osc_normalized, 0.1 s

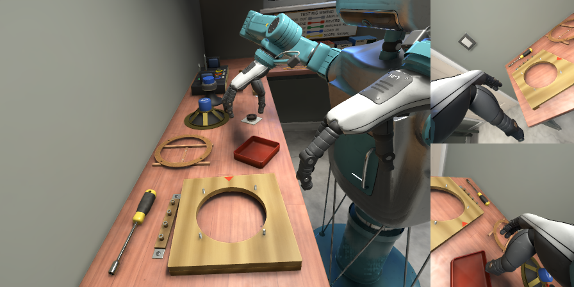R 452 -87 1021, -1 0 -100, 100 -4 -1, 71, tips 15 4 124, 21 90 126, 4 90 125. L 390 291 1090, 0 0 -100, -100 0 0, 96, tips 15 12 123, 21 -106 124, 4 -106 125. Base. Camera 575 529 1310, -3 -85 -53, -99 10 -10

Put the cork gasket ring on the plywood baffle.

[0.098, -0.062, -0.066, -0.002, -0.009, -0.023, -0.03, 0.000, 0.034, 0.000, 0.000, -0.023, 0.000, 0.000, -0.023, 0.000, 0.000, 0.000, 0.000, 0.000, 0.000, 0.000, -1.00, 0.000, 0.000, 0.000, 0.000, 0.000, 0.000, 0.000, 0.000, 0.000, 0.000, 0.000, 0.000]
